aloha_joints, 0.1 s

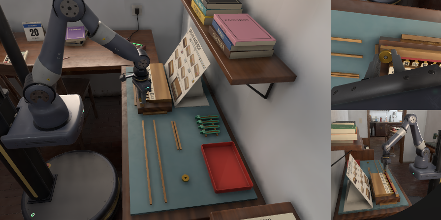R joints -11 35 96 0 49 -12, 471 79 99, 0 -1 -100, -40 92 0, 27. Torso joints 475. Base. Camera 444 -788 830, 12 72 -68, 99 -13 4
[-0.190, 0.610, 1.676, -0.007, 0.857, -0.217, 0.25, 0.475, 0.000, 0.000, 0.000]

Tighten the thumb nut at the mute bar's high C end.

[-0.191, 0.611, 1.677, -0.011, 0.865, 0.259, 0.21, 0.475, 0.000, 0.000, 0.000]
